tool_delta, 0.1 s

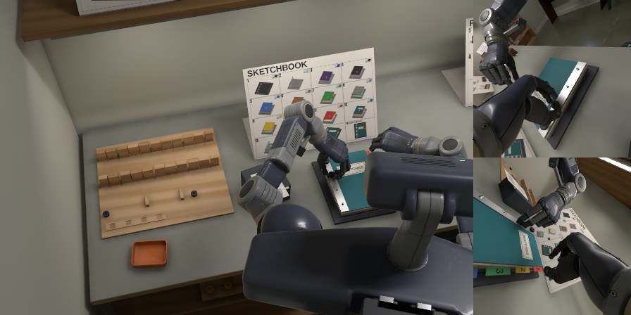R 377 1325 1096, -31 83 46, -86 -45 24, 9, tips 15 30 124, 15 64 126, 6 44 74, -10 40 66, -21 39 60. L 234 1357 1046, 0 100 0, -95 0 33, 19, tips 19 -31 124, 24 -67 126, 6 -62 123, -9 -42 57, -22 -42 51. Base. Camera 1422, -3 77 63, 100 4 0

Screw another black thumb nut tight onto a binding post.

Rt500500500i500500500m500500500r500500500l500500500 L500501495500500500501t499501500i500500500m500499501r500501502l501501500 B500500500
